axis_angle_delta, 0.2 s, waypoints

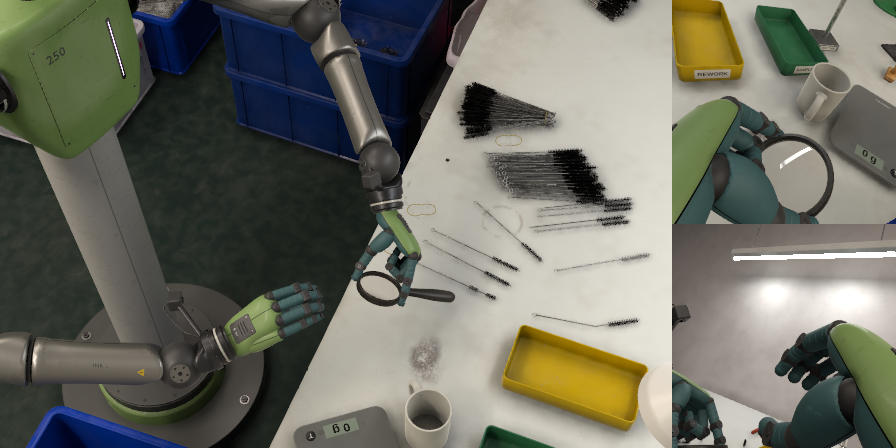R 580 -57 957, 34 85 -41, 43 25 87, 42, tips 15 19 124, 21 75 125, 4 76 125, -12 76 122, -28 78 109. L 626 99 840, -2 -78 -62, -98 -10 15, 54, tips 15 0 125, 15 -93 127, 6 -44 63, -10 -43 56, -22 -42 51. Camera 1124 -663 2227, -37 48 -80, 82 57 -4

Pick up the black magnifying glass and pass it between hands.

right position: 1.0 4.5 -1.8; rotation: -0.66 -0.65 0.38 13.5; gripper: 2.9; thumb: 0.1 0.5 0.0; index: 0.0 -0.4 0.0; middle: 0.0 -0.3 0.0; ring: 0.0 -0.1 0.0; little: 0.0 -0.1 0.0
left position: 0.8 0.0 1.7; rotation: -0.98 0.22 0.00 4.7; gripper: 3.9; thumb: 0.1 -3.0 -0.1; index: 0.1 2.3 0.1; middle: 0.0 0.1 0.1; ring: 0.0 0.0 0.0; little: 0.1 0.0 0.0
